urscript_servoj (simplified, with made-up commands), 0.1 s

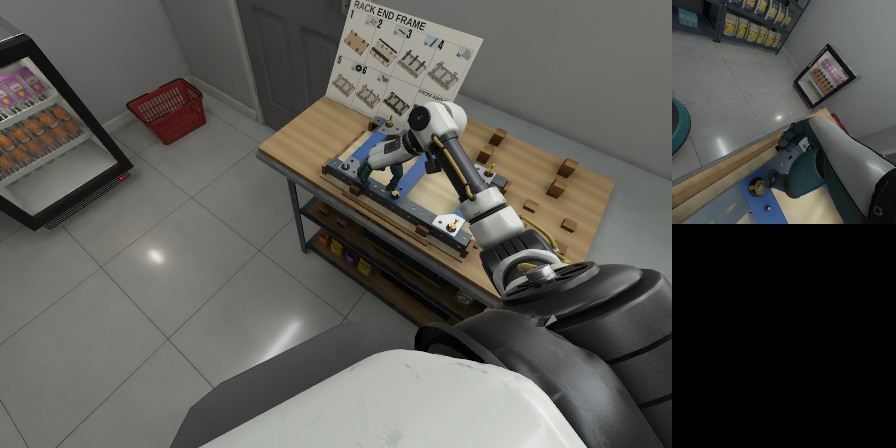R joints 15 37 91 68 -84 -54, 461 -354 101, 0 1 -100, 54 84 1, 38, tips 19 24 124, 24 76 125, 6 76 125, -10 40 66, -21 39 59. Torso joints 440. Base. Head -26 57. Camera 54 -34 709, 48 -23 -84, -44 -90 0
servoj([0.2685, 0.6474, 1.5869, 1.1854, -1.4682, -0.9409])
rq_move(155)
set_thumb([0.019, 0.024, 0.124])
set_index([0.024, 0.076, 0.125])
set_middle([0.006, 0.076, 0.125])
set_ring([-0.010, 0.040, 0.066])
set_little([-0.021, 0.039, 0.059])
set_torso([0.440])
set_base([0.000, 0.000, 0.0000])
set_head([-0.4513, 1.0009])

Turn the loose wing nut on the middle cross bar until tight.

servoj([0.2669, 0.6820, 1.5623, 1.2217, -1.4710, -0.9787])
rq_move(151)
set_thumb([0.013, 0.022, 0.124])
set_little([-0.022, 0.039, 0.059])
set_base([0.000, 0.000, -0.0004])
